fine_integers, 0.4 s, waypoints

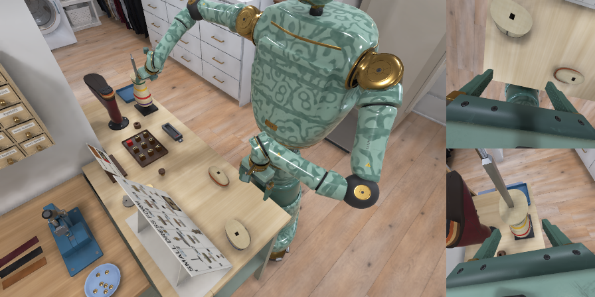R 308 -699 1032, 3 -69 -72, -100 -4 -1, 86. L 327 101 960, 6 0 -100, 2 -100 0, 110. Base. Camera 745 415 1722, -44 -51 -74, -76 65 0
30835,-69856,103240,18121,-17449,7405,8601,32740,10134,96043,-31359,-372,-983,11000,0,0,0

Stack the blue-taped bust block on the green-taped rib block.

30380,-68883,102860,18365,-17328,7302,8601,32747,10130,96044,-31362,-372,-985,11000,-7,12,1
